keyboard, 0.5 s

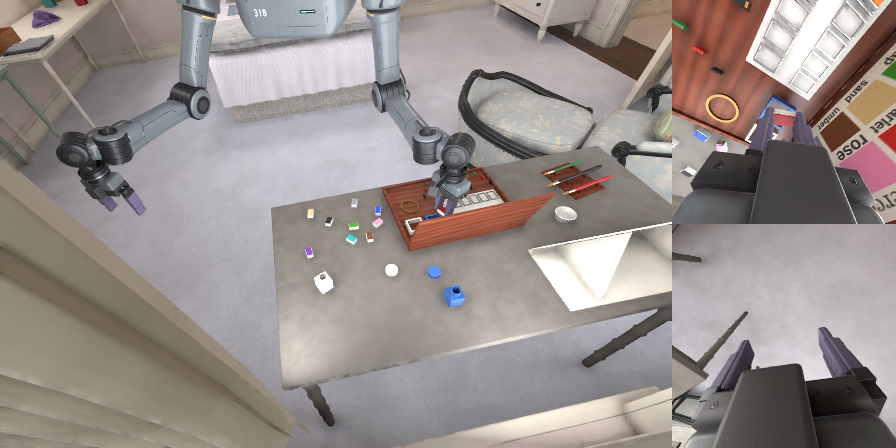R -682 622 649, 0 100 0, -97 0 23, 94. L 262 709 650, 1 100 0, 56 0 -83, 29. Base. Camera 789, -7 75 65, 100 9 0

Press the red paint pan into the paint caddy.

L> d107 f4 w18 i1 e18 x10
